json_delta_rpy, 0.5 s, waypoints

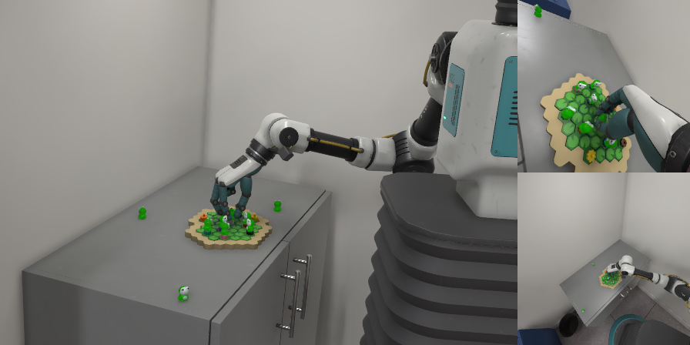R 439 -361 41, 0 0 -100, 93 36 0, 8, tips 15 34 124, 24 56 126, 6 60 125, -11 43 56, -22 42 51. Base. Camera 390 1076 607, 0 -95 -31, -100 -2 7

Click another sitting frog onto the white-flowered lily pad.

{"arm": {"position": {"x": -0.7, "y": -0.4, "z": -3.0}, "grip": 0.00, "thumb": {"thumb_x": 1.0, "thumb_y": 7.9, "thumb_z": -2.0}, "index": {"index_x": -1.0, "index_y": -4.2, "index_z": -1.1}, "middle": {"middle_x": 0.0, "middle_y": -4.2, "middle_z": -1.2}, "ring": {"ring_x": -0.2, "ring_y": 0.3, "ring_z": -0.3}, "little": {"little_x": 0.6, "little_y": -0.2, "little_z": 0.3}}, "base": {"forward": -0.1, "left": -0.1, "turn_left": 0.0}}
